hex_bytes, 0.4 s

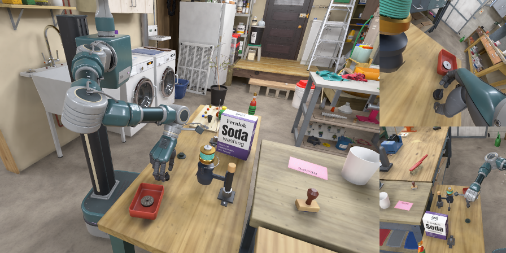R -63 531 595, 0 100 1, -45 1 -89, 46, tips 15 16 124, 23 77 125, 7 77 125, -10 40 66, -22 40 60. Camera 558, 2 49 87, 100 -5 0

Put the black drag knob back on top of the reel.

7FC7FD88180080080091A8028118008007FB8008008008008007F2800800800800
